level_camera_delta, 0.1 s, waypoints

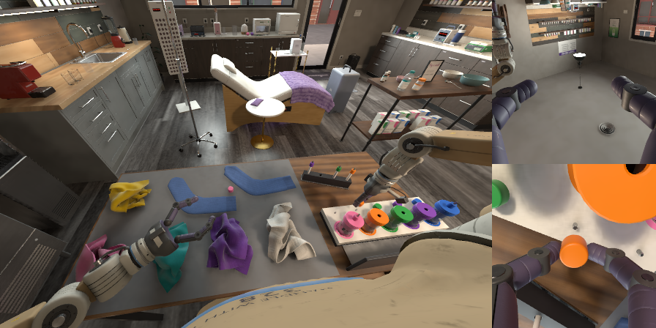R 455 573 345, -1 100 1, -88 0 -48, 19, tips 0 -18 145, 0 17 146. L -125 428 233, 73 0 68, -68 0 73, 70, tips 0 43 146, 0 -43 146. Base. Head -22 46. Camera 1508, 0 72 70, 100 0 0

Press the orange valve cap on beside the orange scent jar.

R503514493500499500486t500514495i500480491 L499500499501500500501t500500500i500499500 B500500500 E502500
